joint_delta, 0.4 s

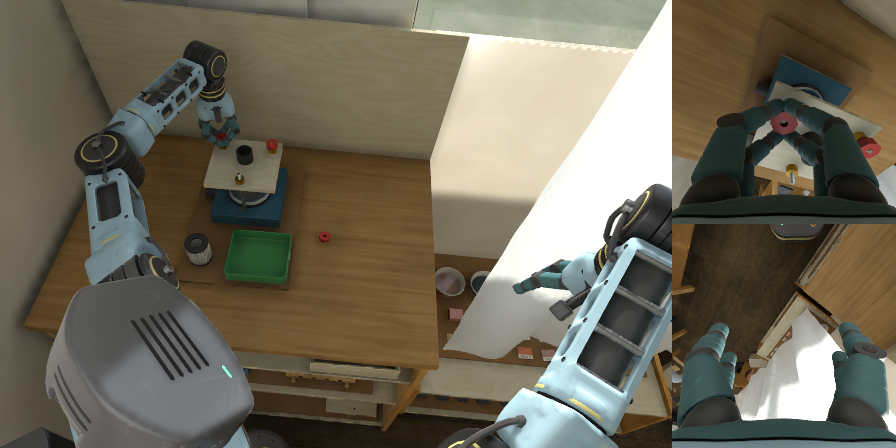R joints 131 -2 -136 30 -32 107 113, 559 -108 475, 0 0 -100, 0 100 0, 112, tips 19 -66 131, 19 66 131, -19 66 131, -19 -66 131. L joints 24 86 -17 59 84 -94 139, 357 685 207, 0 -1 -100, 98 -20 0, 0, tips 19 6 130, 19 -7 130, -19 -6 130, -19 5 130. Torso joints 784. Base. Camera 137 -150 1052, 33 46 -82, 86 -51 5

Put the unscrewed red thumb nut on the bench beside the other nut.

L516492511500477478762500t499493497i500511495m500510494r500489495 B500500500
